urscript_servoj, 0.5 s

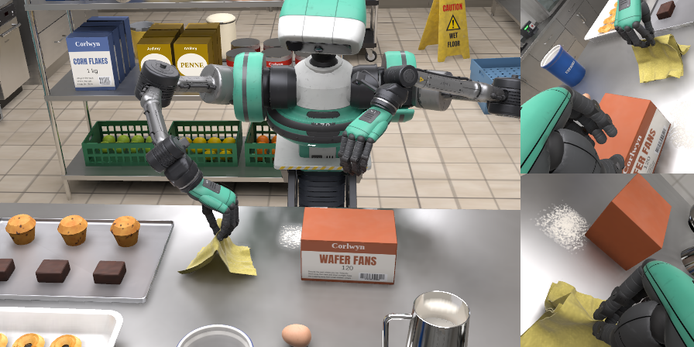R joints -53 135 54 73 149 -73 -80, 556 -224 96, 0 -2 -100, -4 100 -2, 0, tips 15 37 125, 21 50 126, 4 49 125, -13 47 121, -28 49 109. L joints 109 57 -74 124 88 -67 29, 448 67 200, 10 -10 -99, -73 67 -14, 20, tips 15 -29 124, 21 -64 125, 4 -65 126, -13 -64 122, -27 -67 109. Torso joints 219. Camera 1702 -12 872, -87 -9 -48, -8 100 -4
servoj([-0.9270, 2.3541, 0.9508, 1.2738, 2.5964, -1.2818, -1.3939]) # right
rq_move(255) # right
set_thumb([0.015, 0.037, 0.125]) # right
set_index([0.021, 0.050, 0.126]) # right
set_middle([0.004, 0.049, 0.125]) # right
set_ring([-0.013, 0.047, 0.121]) # right
set_little([-0.028, 0.049, 0.109]) # right
servoj([1.8968, 1.0008, -1.2888, 2.1699, 1.5315, -1.1623, 0.5123]) # left
rq_move(202) # left
set_thumb([0.015, -0.029, 0.124]) # left
set_index([0.021, -0.064, 0.125]) # left
set_middle([0.004, -0.065, 0.126]) # left
set_ring([-0.013, -0.064, 0.122]) # left
set_little([-0.027, -0.067, 0.109]) # left
set_torso([0.219])

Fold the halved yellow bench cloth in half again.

servoj([-0.8872, 2.3464, 0.9679, 1.2498, 2.6288, -1.2835, -1.3065]) # right
set_thumb([0.016, 0.052, 0.120]) # right
set_index([0.020, 0.044, 0.123]) # right
set_middle([0.005, 0.047, 0.124]) # right
set_little([-0.028, -0.067, 0.109]) # left
